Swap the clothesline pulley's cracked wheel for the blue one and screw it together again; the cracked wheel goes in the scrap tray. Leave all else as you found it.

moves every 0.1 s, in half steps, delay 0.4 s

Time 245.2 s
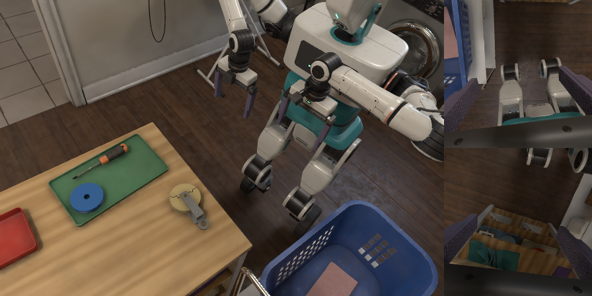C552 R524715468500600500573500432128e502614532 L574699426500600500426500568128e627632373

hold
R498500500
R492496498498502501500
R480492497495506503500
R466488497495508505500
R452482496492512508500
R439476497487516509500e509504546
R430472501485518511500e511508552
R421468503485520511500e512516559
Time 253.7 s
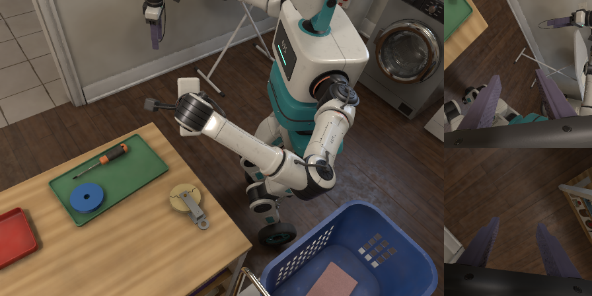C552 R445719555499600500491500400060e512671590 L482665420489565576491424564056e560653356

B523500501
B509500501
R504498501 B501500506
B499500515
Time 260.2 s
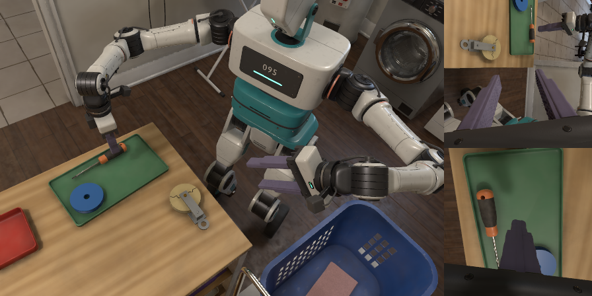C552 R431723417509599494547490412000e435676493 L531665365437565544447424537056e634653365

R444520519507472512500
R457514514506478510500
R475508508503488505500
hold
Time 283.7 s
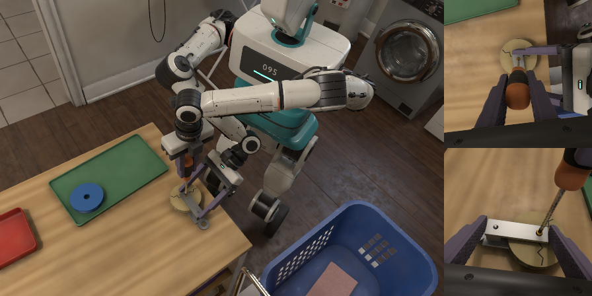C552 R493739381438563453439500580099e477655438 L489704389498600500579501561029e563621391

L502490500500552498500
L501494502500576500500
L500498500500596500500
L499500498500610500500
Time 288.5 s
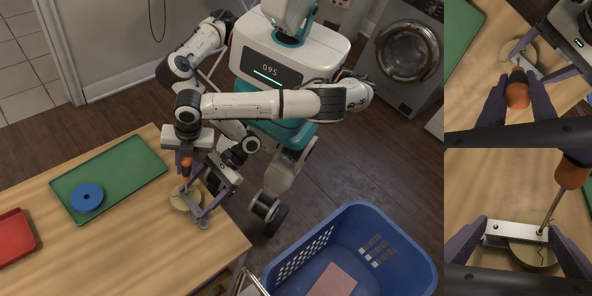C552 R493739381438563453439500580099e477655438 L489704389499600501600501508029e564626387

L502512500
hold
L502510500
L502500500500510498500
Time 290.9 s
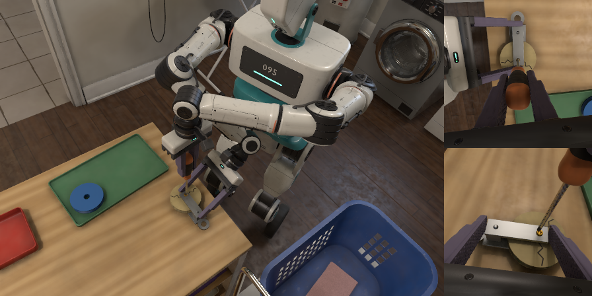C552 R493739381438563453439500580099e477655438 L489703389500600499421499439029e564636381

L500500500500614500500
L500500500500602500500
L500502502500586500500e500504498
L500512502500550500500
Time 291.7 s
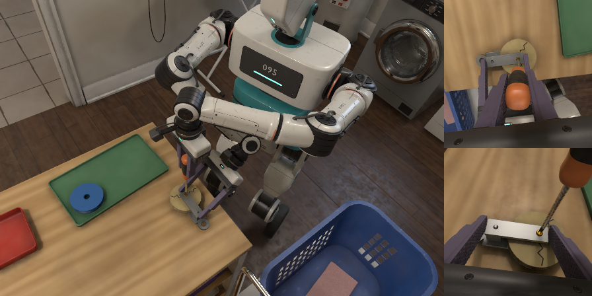C552 R493739381438563453439500580099e477655438 L489703389499600500442499581029e564642379

L500512498500384500500
L500512498500380500500
L500512498499380498500e498484510
L500512498499380498500
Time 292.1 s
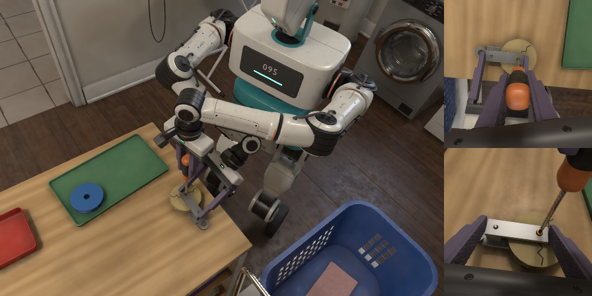C552 R493739381438563453439500580099e477655438 L489704390499600500416499554029e564642378

L501512496499380498500
L503512497499380498500
L503512497499380498500
L503512497499380498500
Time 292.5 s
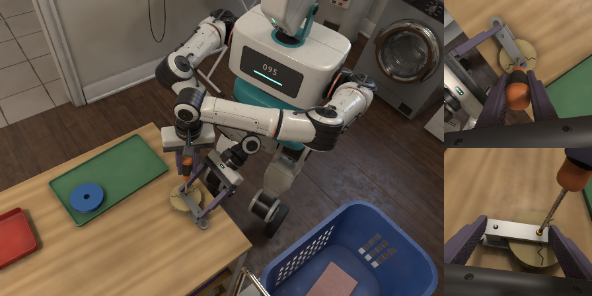C552 R493739382438563453439500580099e477655438 L489704390499600500405499469029e564639380

L503512497499380498500e495482513
L504512499499380496500
L504512499499380496500
L504512499499380496500
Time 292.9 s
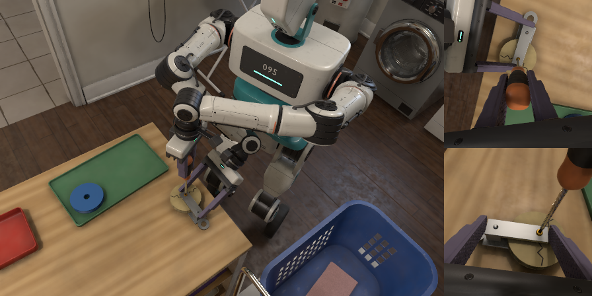C552 R493739382438563453439500580099e477655438 L489704390499600500465500406029e564636381

L504512499501380496500
L504512499501380496500
L504512501501382496500e496480517
L504512501501382496500
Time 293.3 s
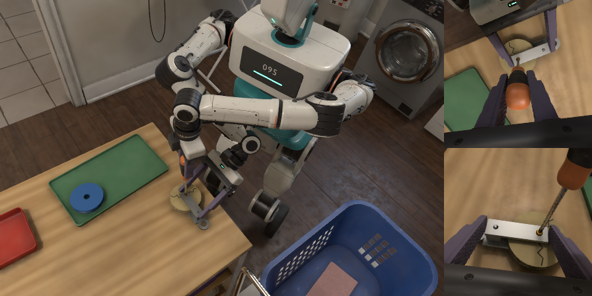C552 R493739381438563453439500580099e477655438 L489704389499600500551500414029e564632383

L503512503501382496500
L503510503501388496500
L503510503501402496500
L503512503502440499500
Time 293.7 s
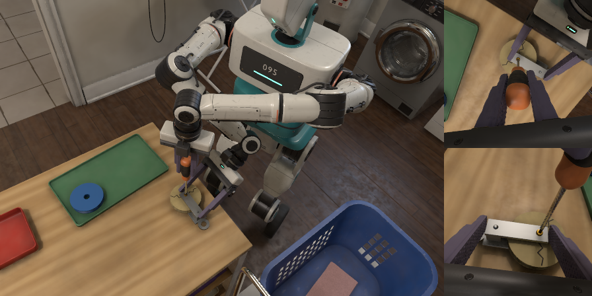C552 R493739381438563453439500580099e477655438 L489704389499600501599501486029e564628386

L504512501502478499500
hold
hold
L501500502501510496500
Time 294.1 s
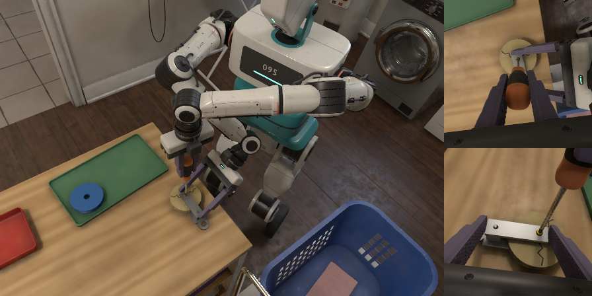C552 R493739381438563453439500580099e477655438 L489704389499600500581501558029e563623389

L501490502501526496500
L503488503500550498500
L502494500500574500500
L500498500500596500500
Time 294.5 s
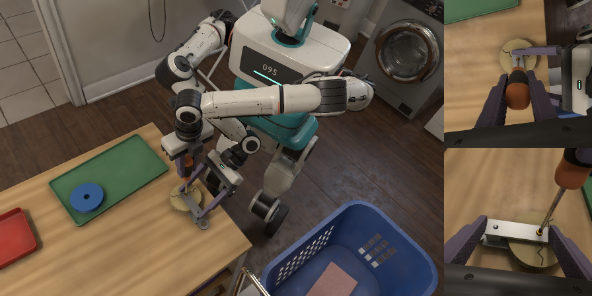C552 R493739381438563453439500580099e477655438 L489704389499600501580501560029e564623390

L498500500500610500500
L500500500500616500500
L500500500500618500500e499514489
L500500500500618500500
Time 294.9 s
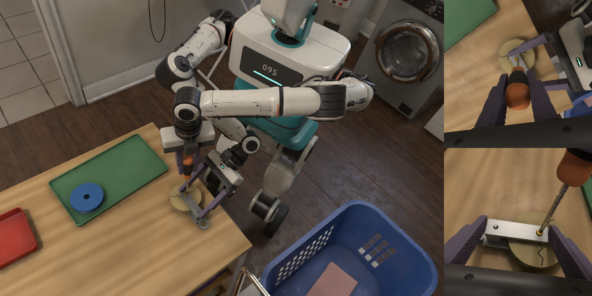C552 R493739381438563453439500580099e477655438 L490702389500600501598499519029e564625388

L498500500500616500500
L500500500500616500500
L500500500500618500500
L500500500500618500500
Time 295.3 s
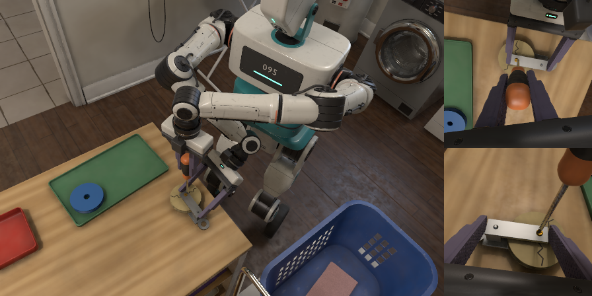C552 R493739381438563453439500580099e477654438 L489702389501600500577499436029e564629385

L500500500500618498500
L500500500500618498500e501510496
L500500500500616500500
L500498500500616500500
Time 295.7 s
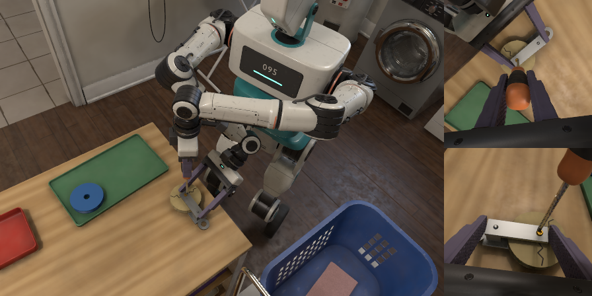C552 R493739381438563453439500580099e477654438 L489702389500600499498499400029e564633383

L500500500500618500500
L500500500500618500500
L500500502500618500500
L500500502500618498500
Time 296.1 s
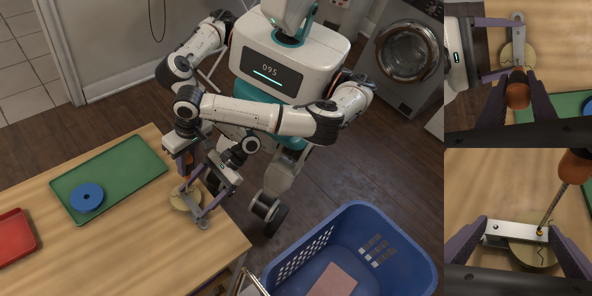C552 R493739381438563453439500580099e477655438 L489702389500600499421499439029e564636381

L500500500500614498500
L500500500500604500500
L500502500500586500500
L500512500500550500500
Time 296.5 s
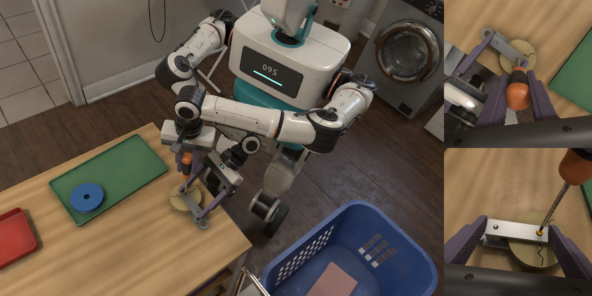C552 R493739381438563453439500580099e477655438 L489702389499600500403499524029e565640379

L500520502500510500500
L500514500500460500500e502494500
L500510500500420500500
L500510500500396500500
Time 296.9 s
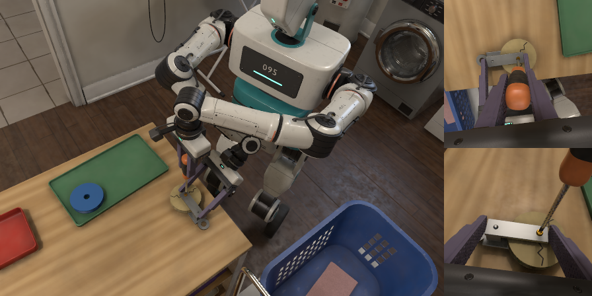C552 R493739381438563453439500580099e477655438 L489703389499600501442499581029e564643378

L500510500500384500500
L500510498500380500500
L500510498500380500500
L500510498499382498500
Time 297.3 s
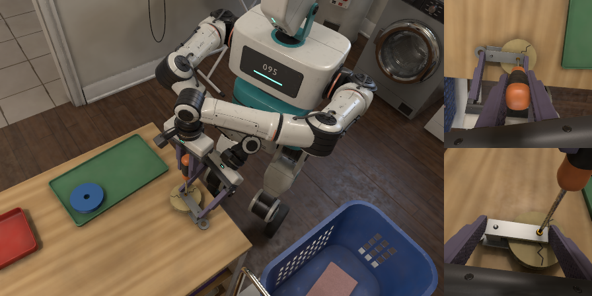C552 R493739381438563453439500580099e477655438 L489704390499600500416499554029e564642378

L500510498499382498500e495484511
L503510497499380498500e498482510
L503510497499378498500e500486508
L503510497499380498500e496486509
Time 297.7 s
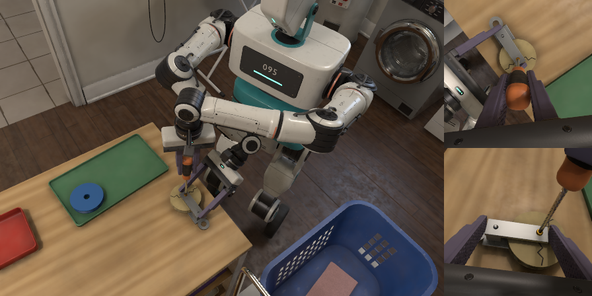C552 R493739382438563453439500580099e477655438 L489704390499600500405499469029e564640379

L503510497499380498500e495486511
L505510497499380498500e495486511
L504510499499380496500e495488511
L504510499499380496500e495484513
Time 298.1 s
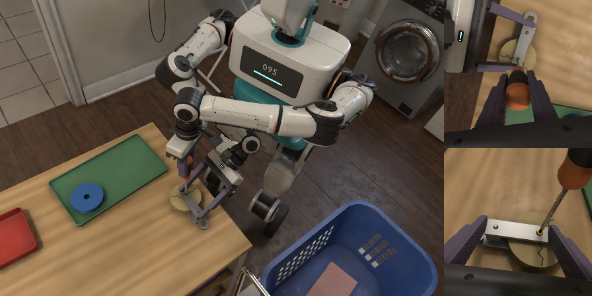C552 R493739381438563453439500580099e477655438 L489704390499600500465499406029e564636381

L504510499499380496500e494484515
L504510499501380496500e494484515
L504510499501380496500
L506510501501380496500
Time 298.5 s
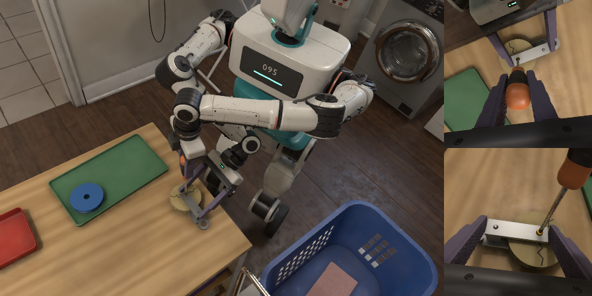C552 R493739381438563453439500580099e477655438 L489704389499600500551500414029e564633383

L505510503501382496500
L503510503501390496500
L503510503501404496500
L504510501503440497500
